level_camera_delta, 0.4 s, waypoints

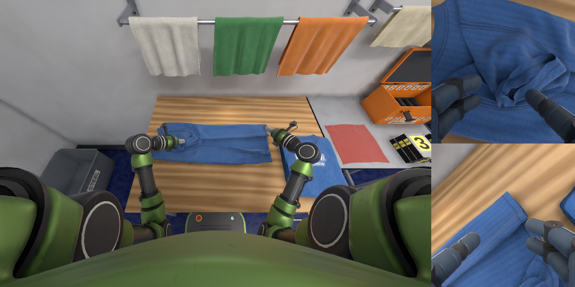R 285 612 419, 0 71 71, 83 40 -40, 49, tips 0 -34 146, 12 33 147, -12 32 147. L -210 648 378, 0 86 50, 99 -6 9, 47, tips 0 33 145, 12 -31 147, -12 -31 147. Base. Head 0 60. Camera 1558, 0 87 50, 100 0 0

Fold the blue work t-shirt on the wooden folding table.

R500446500500500500501t500500500i500500500m500500500 L500440506496501501501t500500500i500500500m500500500 B500500500
